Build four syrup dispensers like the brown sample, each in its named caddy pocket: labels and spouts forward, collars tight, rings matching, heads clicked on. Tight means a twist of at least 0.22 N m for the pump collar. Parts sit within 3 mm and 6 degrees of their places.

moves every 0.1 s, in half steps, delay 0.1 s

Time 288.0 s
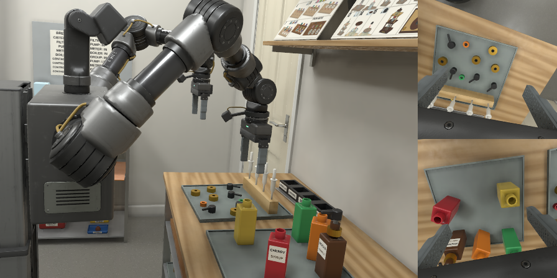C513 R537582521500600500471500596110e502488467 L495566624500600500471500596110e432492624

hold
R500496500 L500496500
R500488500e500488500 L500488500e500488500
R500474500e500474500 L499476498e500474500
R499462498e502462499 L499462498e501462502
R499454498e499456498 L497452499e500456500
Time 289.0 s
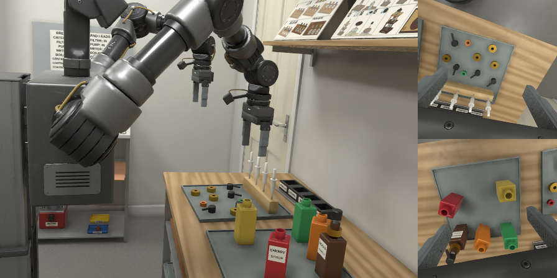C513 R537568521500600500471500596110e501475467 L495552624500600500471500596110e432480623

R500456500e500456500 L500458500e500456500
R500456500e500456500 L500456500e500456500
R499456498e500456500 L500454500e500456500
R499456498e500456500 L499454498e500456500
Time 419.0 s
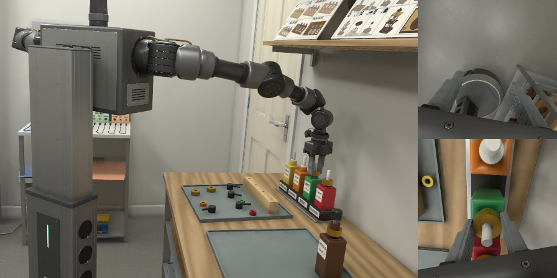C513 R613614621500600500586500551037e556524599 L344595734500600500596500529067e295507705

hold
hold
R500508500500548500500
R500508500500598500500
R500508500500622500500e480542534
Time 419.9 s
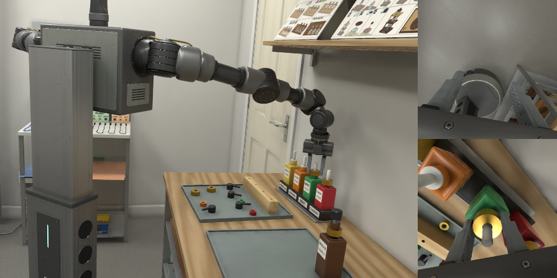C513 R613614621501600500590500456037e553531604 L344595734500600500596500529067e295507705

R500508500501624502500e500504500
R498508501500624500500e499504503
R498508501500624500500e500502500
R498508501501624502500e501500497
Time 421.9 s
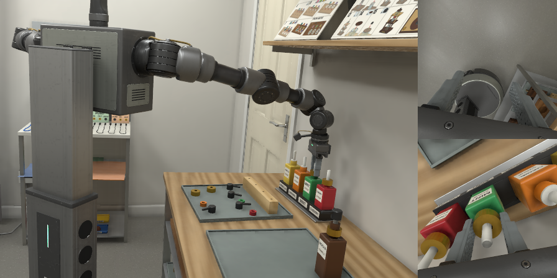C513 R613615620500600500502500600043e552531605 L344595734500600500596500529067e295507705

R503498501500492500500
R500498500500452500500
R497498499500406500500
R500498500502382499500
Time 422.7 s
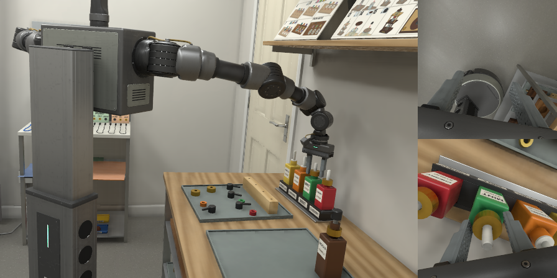C513 R613616620500600500418500558046e556525598 L344595734500600500596500529067e295507705

R499500503500378500500e499502503
R500500500500376500500e500500500
R501498497500376500500e500500500
R499498498500378500500e501500502
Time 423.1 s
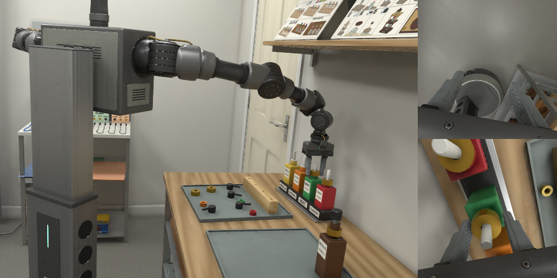C513 R613616621500600500404500474046e556525599 L344595734500600500596500528067e295507705

R500500500500378500500e498500501
R500500500500378500500e499502503
R500500500500378500500e501496497
R500500500500378500500e501496497
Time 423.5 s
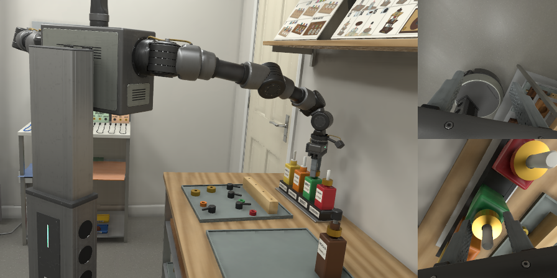C513 R613615620500600500459500409046e556525599 L344595734500600500596500529067e295507705

R500500500500376500500e502496499
R500500500500376500500e497500499
R500500500502376499500e501502496
R500500500500378500500e499500498
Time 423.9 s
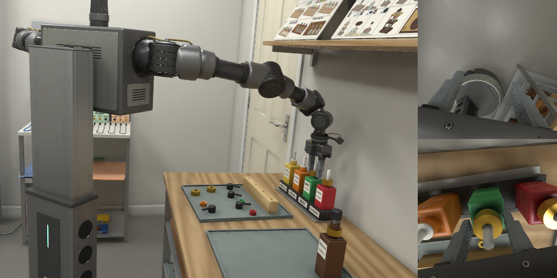C513 R613615621500600500545500411046e556524599 L344595734500600500596500529067e295507705

R499498498500378500500e500502500
R500498500500378500500e501502504
R499500498500386500460e503502501
R500500500500426500460
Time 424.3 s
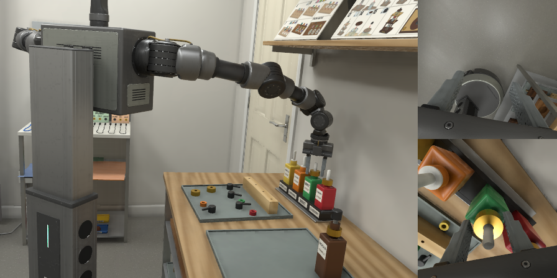C513 R613615620500600500597500477046e556525598 L344595734500600500596500529067e295507705

R500500500500470500460
R500500500500494500490
R500500500500500500490
R500500500500502500490
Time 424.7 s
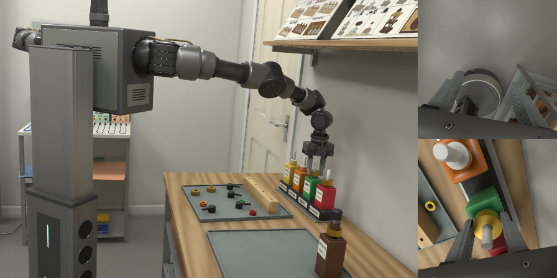C513 R613615621500600500599500511037e556524598 L344595734500600500596500528067e295507705

hold
hold
hold
hold
R500500500500548500500
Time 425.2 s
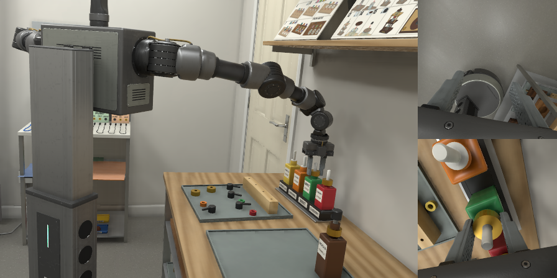C513 R613615621500600500599500510037e556524598 L344595734500600500596500529067e295507705

R500500500500598500500
R498500501500622500500
R498500501500622500500
R498500501500622500500e488520519
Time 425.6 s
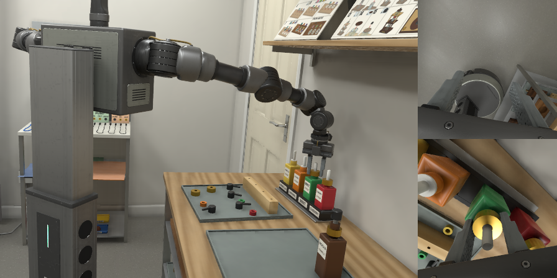C513 R614615620500600500590500456037e554529602 L344595734500600500596500529067e295507705

R498500501500622500500e496506506
R498500501500624500500e501498497
R498500501500622500500e499500498 L499500498
R498500501501622502500e500500500
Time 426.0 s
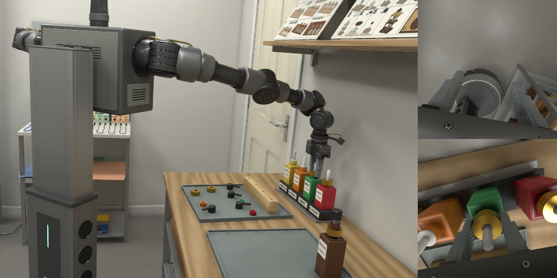C513 R613615621500600500513499401037e552531604 L344595734500600500596500528067e295507705

R498500501503624501500e500502500
R498500501500622500500e501498497
R498500501500622500500e502498499
R498500501500624500500e498502501
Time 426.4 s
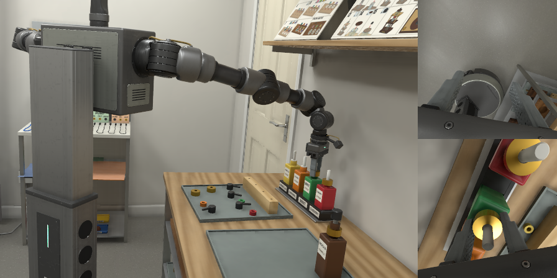C513 R613616621500600500432500427037e552531604 L344595734500600500596500528067e295507705

R497500499502626499500e500502500
R497500499501622502500e502496495
R500500500501622502500e501498497
R498500501501624502500e498502501
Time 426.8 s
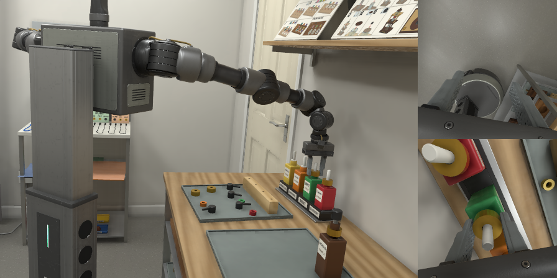C513 R613616621500600500400500506037e552531604 L344595734500600500596500529067e295507705

R497500499500626500500e500502500
R499500498500624500500e502496495
R499500498500624500500e501498497
R499500498500622500500e498502501
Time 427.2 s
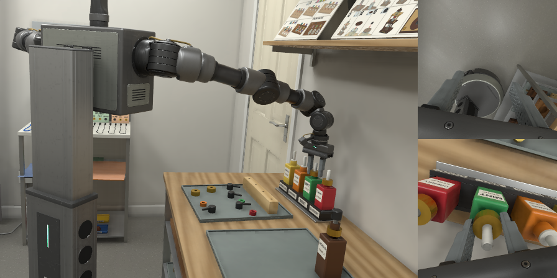C513 R614616621500600500442501582037e553531604 L344595734500600500596500529067e295507705

R497500499503614501510e501500497 L500500500
R497500499501574502509
R497500499500530500500
R499500503
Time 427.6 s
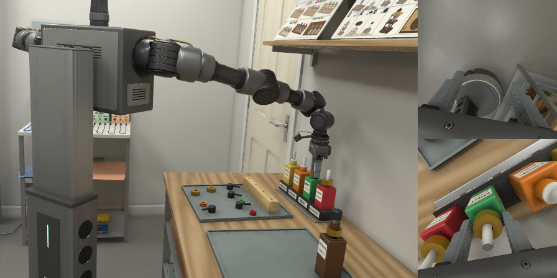C513 R613616620500600500504500600046e552531604 L344595734500600500596500529067e295506705

R499498503500492500500
R500498500501450502500e512480481
R501500497500406500500
R501500496500382500500
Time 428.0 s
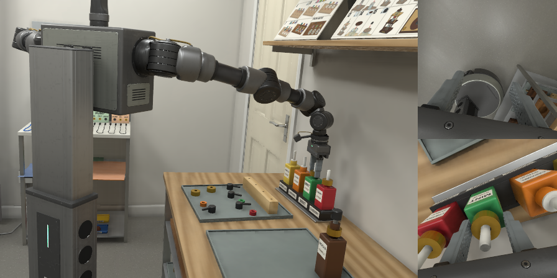C513 R613616621500600500481500598046e553530603 L344596734500600500596500528067e295507705

R499498498500378500500e510476480
R499498498500380500500e504492492 L500500500
R499500503500378500500e503498501
R500500500500376500500e500502500
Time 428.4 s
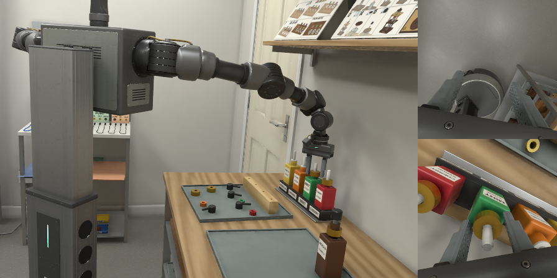C513 R613616620500600500413500549046e556525598 L344595734500600500596500529067e295507705

R500500500500376500500e500500500
R501500497500378500500e500500500
R500500500500378500500e500498500
R500500500500376500500e501496497
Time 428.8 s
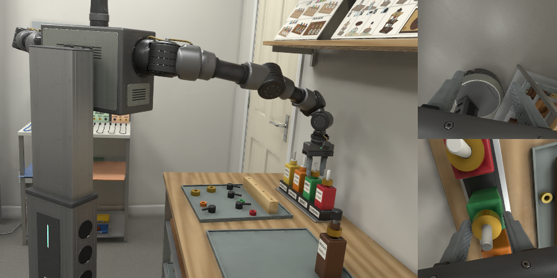C513 R613616620500600500407500463046e556525599 L344595734500600500596500529067e295507705

R499500503500376500500e500498500
R499498503500378500500e501498502
R500500500500378500500e501500502
R500500500500378500500e499502503
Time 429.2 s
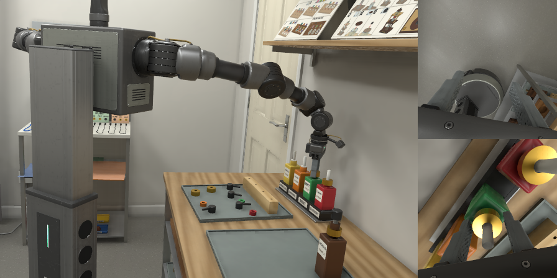C513 R613616621500600500469500405046e556525599 L344595734500600500596500528067e295507705

R500500500500376500500e501500502
R500500500500378500500e500500500
R499500498500376500500e501500497
R500500500500376500500e498502501
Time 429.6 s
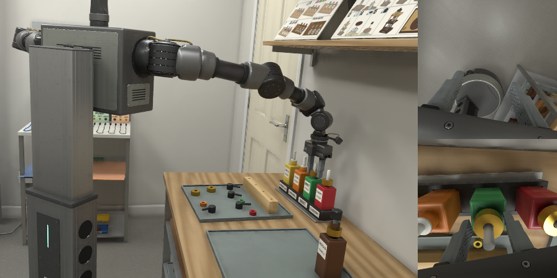C513 R613616621500600500554500416046e556525599 L344595734500600500596500528067e295507705

R500498500500378500500e500500500
R500500500500378500500e500500500
R500500500500386500460e499500498
R500500500500426500460
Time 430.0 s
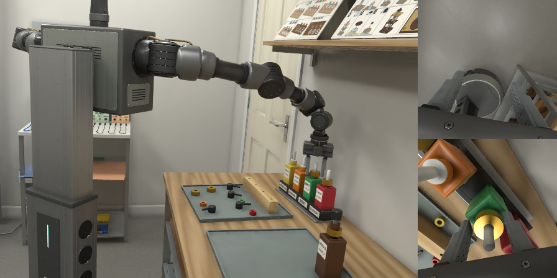C513 R613616621500600500599500488046e556525599 L344595734500600500596500529067e295507705

R500500500500470500460
hold
R500498500500500500490
R500498500500502500490
R500500500500502500490
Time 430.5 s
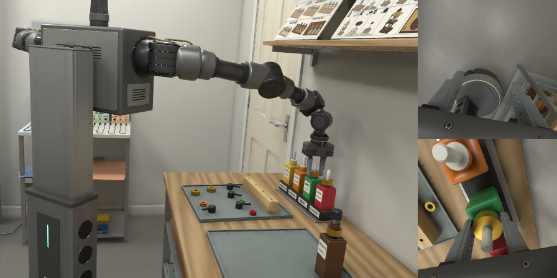C513 R613616621500600500599500511038e556524598 L344595734500600500596500529067e295507705

hold
hold
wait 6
R499498498
hold
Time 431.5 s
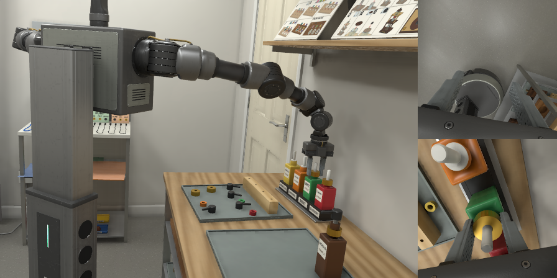C513 R613616621500600500600500510037e556525599 L344595734500600500596500529067e295507705

hold
R500498500
hold
R500500500500504500504
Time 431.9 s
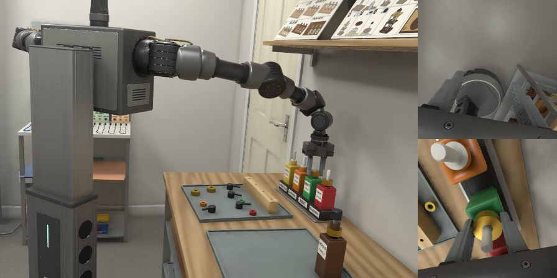C513 R613616620500600500600500510037e556524598 L344595734500600500596500529067e295507705

R500500500500544500500
R500498500500590500500e485530524
R500500500500616500500
R499500498500622500500
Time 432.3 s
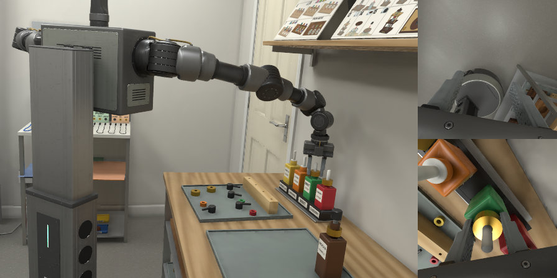C513 R614616621500600500595500468038e555527601 L344595734500600500596500529067e295507705

R499500498500622500500e491516511
R499500498500624500500e500500500
R497498499500622500500e501496497
R498498501500622500500
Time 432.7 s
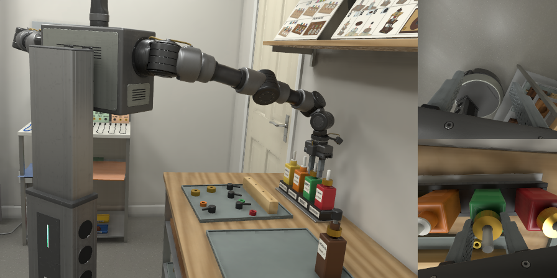C513 R614616620500600500536500407038e553531604 L344595734500600500596500529067e295507705

R498500501500622500500e499502503
R498500501498622501500e501496497
R498498501500622500500e502494495
R497498499501622502500
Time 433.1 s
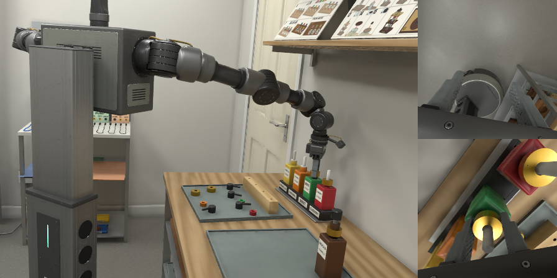C513 R614616621500600500451500413038e552532604 L344595734500600500596500528067e295507705

R497498499501622502500e500500500
R498500501500624500500e503494497
R498500501500624500500e503496497
R497498499500622500500e498502501
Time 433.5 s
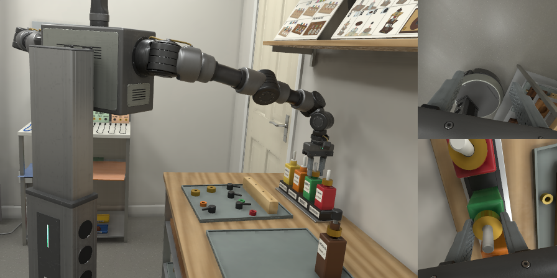C513 R614616621500600500401500483038e552531604 L344595734500600500596500529067e295507705

R497498499501622502500e500500500
R498500501501622502500e501498497
R498500501500622500500e501498497
R497500499500622500500e500500500
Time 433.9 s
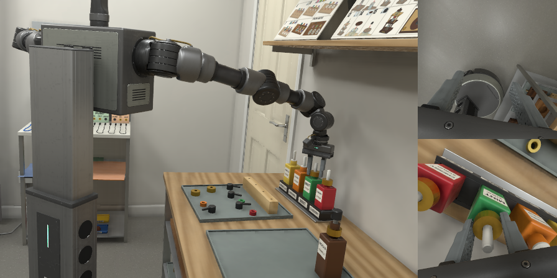C513 R614616621500600500424500565038e552532604 L344595734500600500596500529067e295507705

R499498498502624499500e498502501
R498498501503618501510e501498497
R498500501501578502508
R500500500500534500500e503496497
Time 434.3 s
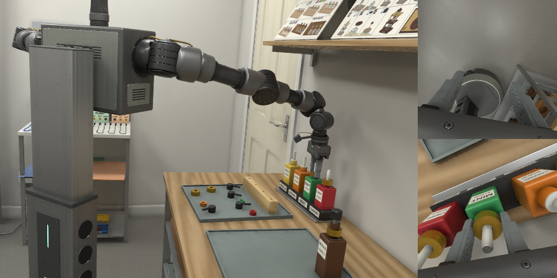C513 R613616620500600500498500600038e552532604 L344595734500600500596500529067e295507705

R500498500
R500498500500494500500
R499500498501456502500
R501500497500410500500
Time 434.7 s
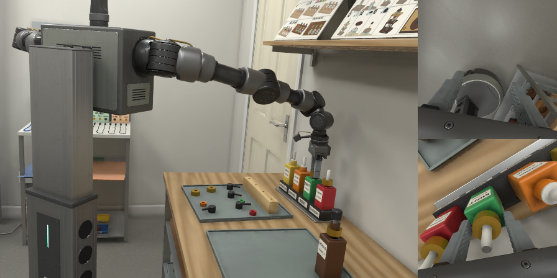C513 R613616621500600500500500600048e553531604 L344595734500600500596500529067e295507705

R501500497500384500500
R499498498500378500500
R499500498500378500500e509486489
R500500500500378500500e501498497
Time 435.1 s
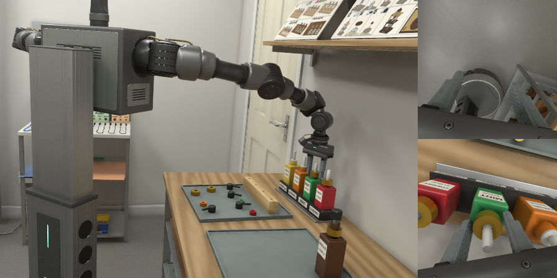C513 R613616620500600500435500576046e556525599 L344595734500600500596500529067e295507705

R501500502500378500500e499504503
R500500500500378500500e498504501
R500500500500378500500
R499500498500378500500e502498499
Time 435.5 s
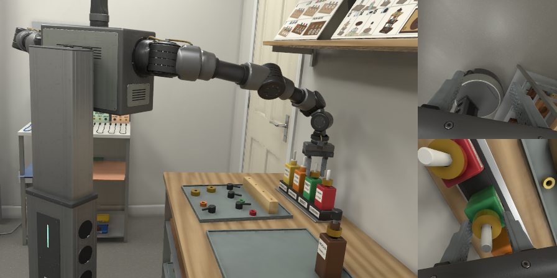C513 R613616620500600500401500488046e556526599 L344595734500600500596500529067e295507705

R499498498500378500500e500500500
R500500500500378500500e498502501
R499500503500378500500e501500504
R499500503500380500500e499502503
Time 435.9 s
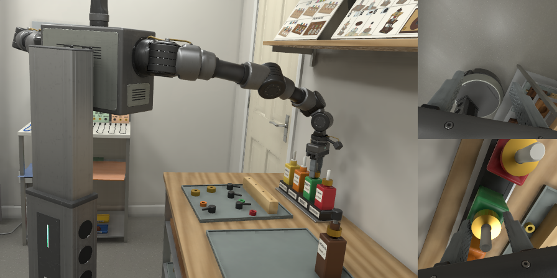C513 R613616620500600500446500416046e556525598 L344595734500600500596500529067e295507705

R501500502500380500500e499500503
R500500500500378500500e499502503
R500500500500378500500e500500500
R499500498500378500500e499500498
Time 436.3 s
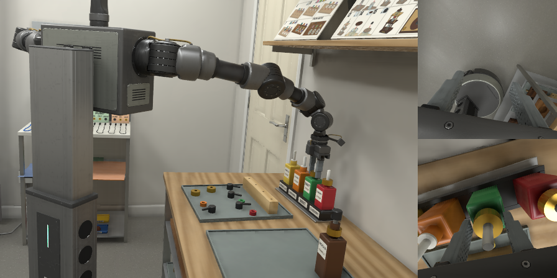C513 R613616621500600500530500405046e556525599 L344595734500600500596500529067e295507705

R500498500500378500500e500498500
R500498500500376500500e500498500
R500500500500378500500e499498496
R500500500500380500500e502498499
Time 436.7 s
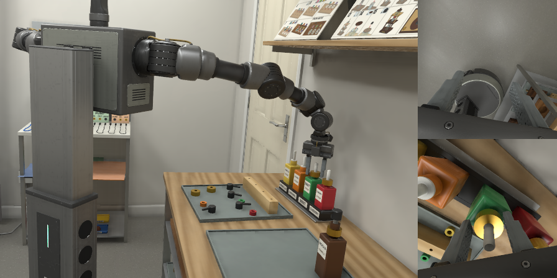C513 R613616621500600500588500452046e556525599 L344595734500600500596500529067e295507705

R500500500500378500500e501498497
R500500500500382500494e501498497
R499500498500422500500
R499500498500468500500
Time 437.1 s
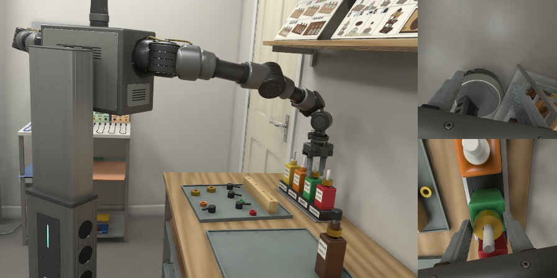C513 R613616621500600500590500543040e556524598 L344595734500600500596500528067e295507705

R500500500500494500494
hold
hold
R500500500500506500500
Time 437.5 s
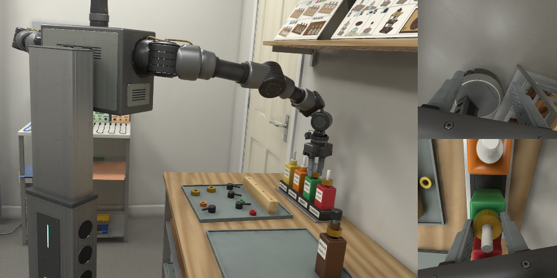C513 R613616620500600500587500549038e556524598 L344595734500600500596500529067e295507705

R500500500500546500494
R500500500502590499500
R500500500502616499500e484536529
R500500500500622500500
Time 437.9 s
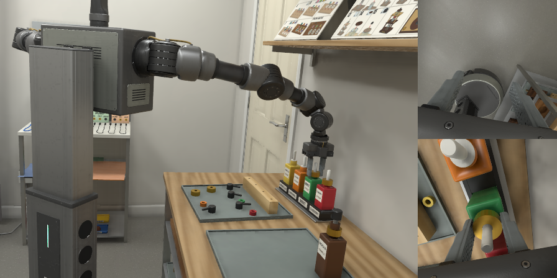C513 R613616620500600500600500509038e555526599 L344595734500600500596500529067e295507705

R500500500500622500500e485526524
R499500498500622500500e496508506
R499500498500624500500
R498500501500622500500e499502503
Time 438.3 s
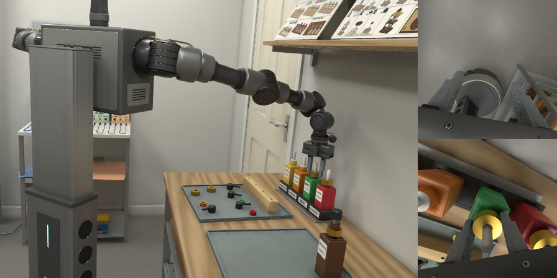C513 R614616620500600500570500429038e552532604 L344595734500600500596500529067e295507705

R498500501500622500500e503496497
R499500498500620500500e502496495
R500500500501622502500
R498500501501622502500e499502503
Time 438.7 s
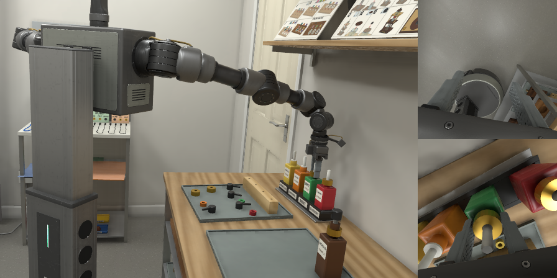C513 R614616620500600500490500400038e552532604 L344595734500600500596500529067e295507705

R498500501498624501500e503492497
R498500501500622500500e503494497
R497500499500622500500
R497500499501624502500e501502502
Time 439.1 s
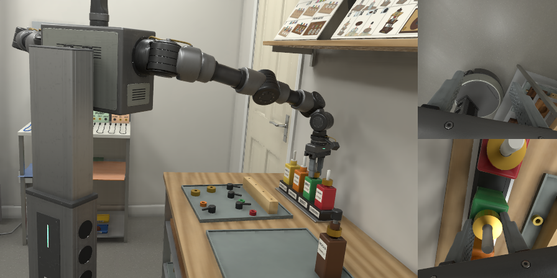C513 R614616620501600500417501444038e552532604 L344595734500600500596500529067e295506705

R498500501501624502500e504494494
R498500501501622502500e502496495
R497500499501622502500e499504503
R497500499501622502500e500502500
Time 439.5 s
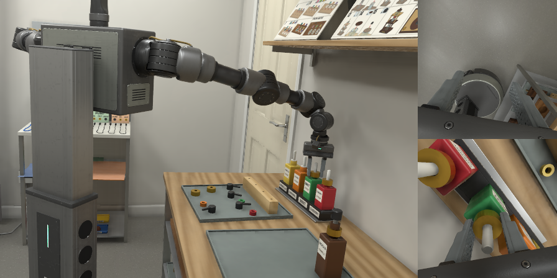C513 R614617620500600500404500528038e552532604 L344595734500600500596500528067e295507705

R498500501500624500500e501496497
R498500501500620500500e501496497
R498500501500580500500
R498500501501534502500
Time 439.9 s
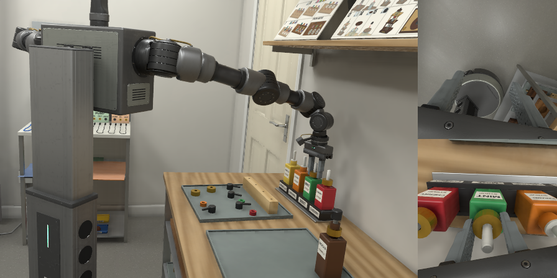C513 R614617620500600500457500590038e552532604 L344595734500600500596500529067e295506705

hold
hold
R500498500500546500500e501498497
R500500500502584499500
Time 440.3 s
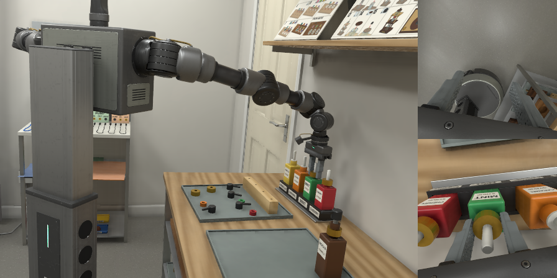C513 R613617620500600500465500594038e552532604 L344595734500600500596500528067e295507705

R500500500502570499500
R498500501500528500493
hold
hold
